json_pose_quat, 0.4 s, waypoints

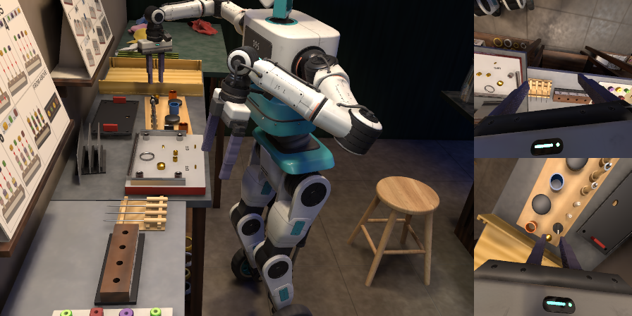R 359 -484 101, 1 1 -100, 98 22 1, 35. L 396 351 212, 21 0 -98, 0 100 0, 128. Base. Camera 746 1279 806, -35 -79 -51, -93 37 7
{"right": {"position": [0.359, -0.484, 0.101], "rotation": [0.000, 0.624, 0.781, 0.007], "gripper": 0.035}, "left": {"position": [0.396, 0.351, 0.212], "rotation": [0.108, 0.001, 0.994, 0.000], "gripper": 0.128}, "base": [0.000, 0.000, 0.000]}

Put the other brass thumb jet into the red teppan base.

{"right": {"position": [0.353, -0.511, 0.086], "rotation": [0.002, 0.619, 0.785, 0.002]}}
